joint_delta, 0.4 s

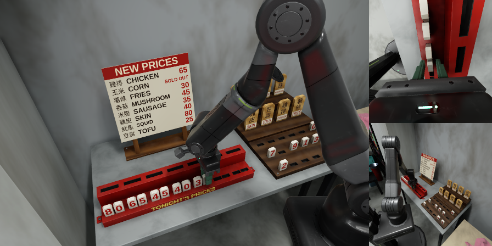R joints -72 42 103 0 35 -40, 253 374 25, 0 0 -100, 93 36 0, 28. Torso joints 490. Base. Camera -294 399 685, 79 5 -61, 3 -100 -5

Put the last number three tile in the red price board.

R512436504500560488500 B500500500
